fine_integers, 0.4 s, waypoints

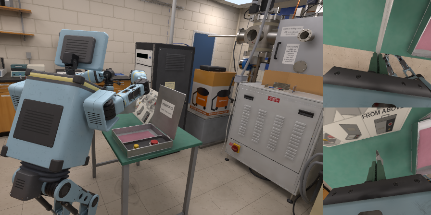R 632 -158 210, 0 0 -100, -71 -70 0, 2. L 480 -10 210, 1 0 -100, -72 -69 -1, 2. Base. Camera -751 -775 625, 92 25 -30, 28 -96 8
63203,-15804,20992,-28962,12127,91,229,48050,-980,20978,-28855,12310,-64,226,0,0,0

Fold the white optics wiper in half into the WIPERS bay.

63240,-15818,20978,-28961,12130,84,525,48049,-961,20954,-28849,12309,-49,522,-7034,-6404,0
